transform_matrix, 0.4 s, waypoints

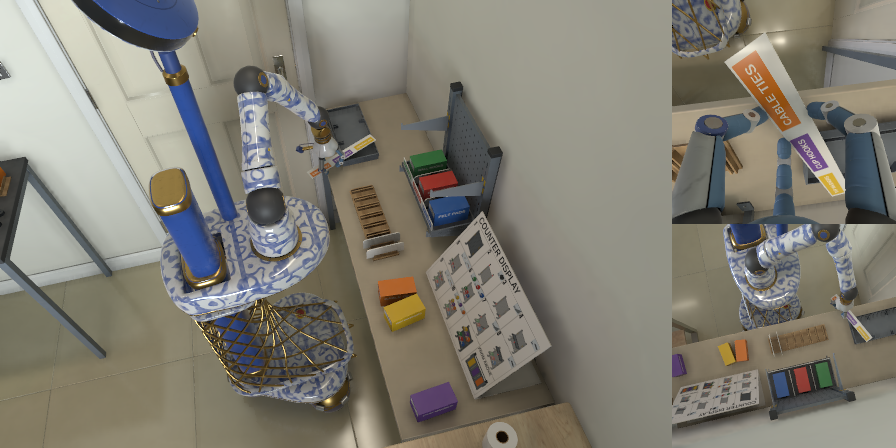R 326 355 852, 8 6 -99, 65 75 10, 47, tips 0 -28 146, 33 18 147, -25 15 146. Base. Camera 56 -964 2217, 12 60 -79, 95 -29 -8
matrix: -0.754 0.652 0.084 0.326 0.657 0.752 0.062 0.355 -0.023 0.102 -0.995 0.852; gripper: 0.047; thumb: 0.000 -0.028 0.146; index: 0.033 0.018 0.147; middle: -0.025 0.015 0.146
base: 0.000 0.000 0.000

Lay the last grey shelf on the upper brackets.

matrix: -0.541 0.835 0.099 0.309 0.841 0.540 0.037 0.370 -0.023 0.103 -0.994 0.849; gripper: 0.032; thumb: 0.001 -0.023 0.144; index: 0.013 0.008 0.140; middle: -0.016 0.015 0.143
